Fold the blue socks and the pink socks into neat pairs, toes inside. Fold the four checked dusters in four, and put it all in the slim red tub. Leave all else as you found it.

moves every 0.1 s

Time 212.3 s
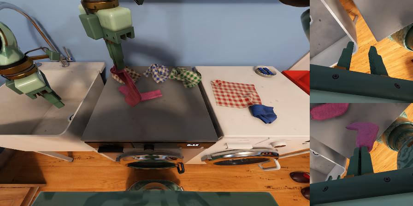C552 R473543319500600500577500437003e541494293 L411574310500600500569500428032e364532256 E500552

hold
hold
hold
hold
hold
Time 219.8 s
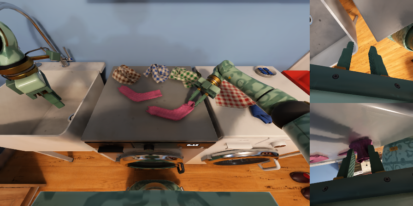C552 R546606333435558452559500419029e601564290 L411574310500600500569500428032e364532256 E500552

R502499502500500500500
R506495504
R511490508e489513501
R514490509501501500500e483520501
R510496506e487515500
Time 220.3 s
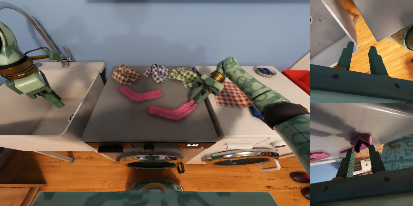C552 R550603336434558452559500419029e597569290 L411574310500600500569500428032e364532256 E500552

hold
hold
hold
hold
R499498499503498498500 L501500502500502500500
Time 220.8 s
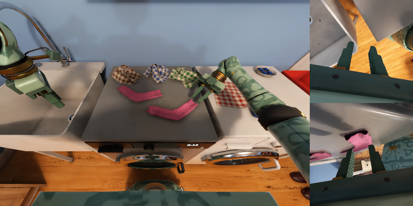C552 R551603336434559453559500419029e595570290 L411574310500600500569500427032e364532256 E500552

R498496499506495496500e504494500 L503501504500504500497
R497494498509492494500e507490501 L504503507500506500500
R497494498511491492500e507489501 L505504508500507500500
R496494497513490492500 L506504509500507500500
R496493498513489492500 L506503509500507500500
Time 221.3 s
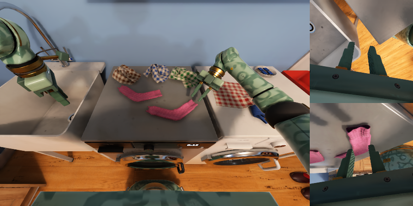C552 R550600336450575457571507430029e598566291 L413576314500600500560500420029e366532260 E500552

R496493498512489492500e504490502 L506503509501508500500
R495493498512490491500 L505504509501508500500
R496493497513490492500 L505504508500508500500
R496493497513490492500 L506504508500508500500
R497493498513489492500e503490502 L506504509500508500500
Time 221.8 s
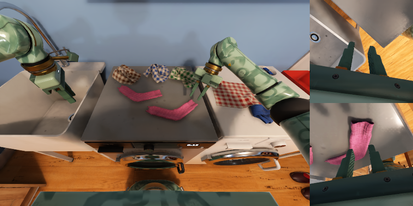C552 R547596335470590468584509447029e599563291 L416578319500600500547500412029e368533266 E500552

R496493498513489491500 L506503509501507500500
R496493498513490491500 L505503509501507500500
R496493497512490492500 L506504509500508499500
R496493498512489492500 L505504509500508499500
R496493498512489492500 L505503509501508500500
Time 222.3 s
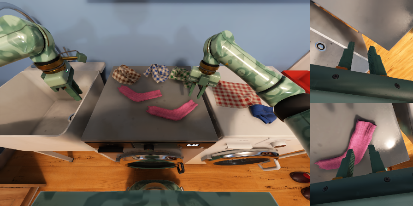C552 R545593334490599486594505467029e600559292 L419580324500600500534500406029e371535270 E500552

R496493498513490492500 L505503509501508500500
R496494498512490492500e501493502 L506504509500508500500
R493497501508487495500e496495504 L507504510500508500500
R490499504503483498500 L508504511501508500500
R489500506501482500500 L509504511501508500500
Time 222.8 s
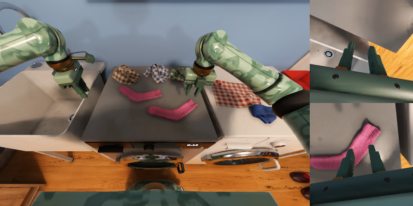C552 R541591335500600500600500492029e598557294 L423582330500600500520500402029e375537276 E500552

R489500506500482500500e490499506 L509504511500509500500
R489501506500481500500e490499506 L508504512500509500500
R489500506500482500500 L508504512500508500500
R489500506500482500500 L509505511501508500500
R489500507500482500500e489499506 L509504511501509500500
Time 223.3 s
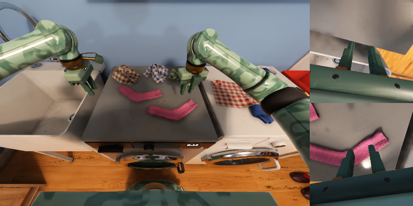C552 R536592338500600499596500526029e592558297 L428585336500600500504500400029e380539282 E500552

R489501506501482500500 L509504511501509500500
R488500506501481500500 L509504512500509500500
R489501506500481500500 L509504512500508500500
R489500506500482501500e489498504 L509504512500508500500
R489500506501482501500 L509504511501509500500
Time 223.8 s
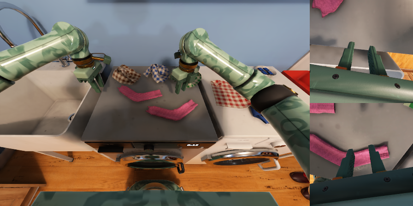C552 R530592342500600500582500557029e585558300 L432587343500600499488499401029e386542288 E500552

R489500506501482500500 L508504511501509500500
R488501506500482500500 L508505511500508500500
R488500507500482500500e488498505 L509505512500508500500
R489500506501481500500 L509504512501509499500
R489500506501482500500 L509504511501509499500
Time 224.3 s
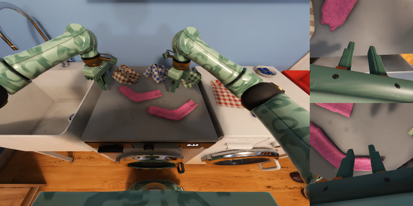C552 R524593345500600500561500580029e578558302 L436589349500600499473500404029e392544292 E500552

R489500506500482500500e486500503 L509504511501509500500
R489501506500482500500e488497503 L508504512501508500500
R489501506501481500500 L509504512500508500500
R488500506501481500500 L509504511500509500500
R489500506501482500500 L508505511501509500500
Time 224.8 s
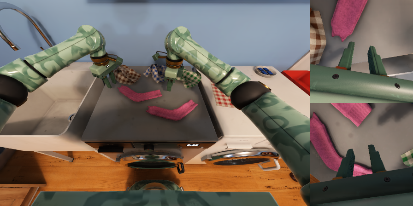C552 R517593349500600500527500596029e571558304 L441592356500600499456500410029e399547297 E500552

R489501507501482500500 L508505511501508500500
R486504507500482500500 L509507511501509500500
R484509508500482500500 L510510511501509500500
R482514509501482500500 L509515511500509500500
R481517510501481500500 L510517511500510500500
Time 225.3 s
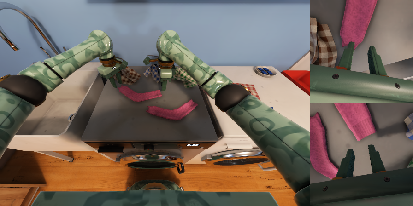C552 R509598354500600499493501600029e559561304 L446598362500600499442499418029e408550301 E500552

R480518510501482500500 L510518510501510500500
R481517509501484501500 L509518509501509500500
R488518505501490501500 L506517506501506500500
R496519502501496500500 L502515502
R500516500 L500514499
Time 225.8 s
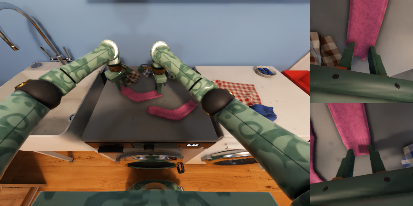C552 R503608357500600499474501597029e548564302 L449608365500600500433500426029e414555302 E500552

R500513500 L500511499
R500510500 L500508500
R500507499 L500506500
hold
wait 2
R500502501
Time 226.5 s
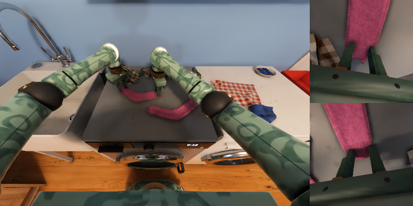C551 R503612357500600500474500597029e548566302 L449610366500600500433500425029e415557302 E500552

R500503501
hold
hold
R500503500500500500490 L500504499499500500490
R500503500500500500490 L500504499499500500490
hold
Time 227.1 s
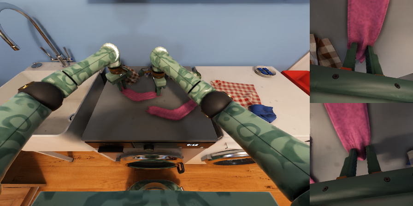C551 R503612357500600500474500596020e548566302 L449610366500600500433500426019e415557302 E500552

R500503501500500500503
R500503501500500500494 L500504500500500500494
R500502500
hold
hold
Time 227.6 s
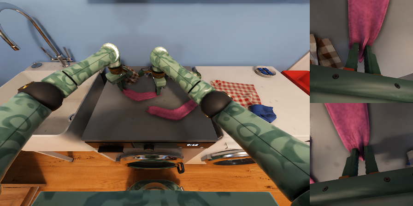C551 R503612357500600500474500596014e548566302 L449610366500600500433500426013e415557302 E500552

R500502500500501500494 L500503500500500500495
hold
L499503499
hold
R500502500500500500495 L500502500499500500495
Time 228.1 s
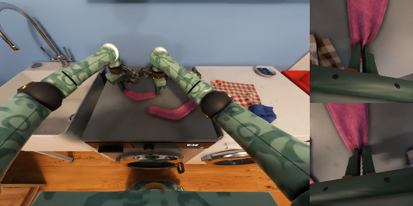C551 R503612357500600500474500597006e548566302 L449610366500600501433501426006e415557302 E500552

hold
R501501500
L499502499
hold
hold
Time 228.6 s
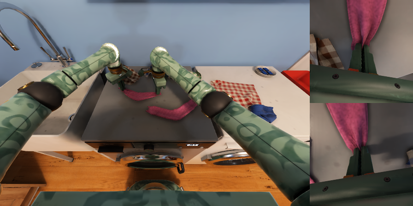C551 R503612357500600500474500597003e548566302 L449610366500600500433500426003e415557302 E500552

hold
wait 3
R503494498 L502495498
R506486496 L505487495500499500500
R510479494500499500500 L510479491
R513477491500498500500 L513476487500498500500
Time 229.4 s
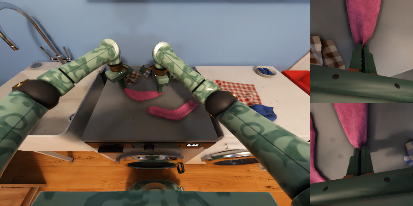C552 R505607356500600501474499597003e552566302 L451605364500600500434500425003e413555302 E500552

R517482488499496500500 L517481481499496500500
R521488487499494500500 L520488477499494500500
R523491486499493500500e533498500 L522491475499494500500
R523491485500494500500e535492501 L523491474499494500500
R523492485499494500500e535489500 L523491474499493500500
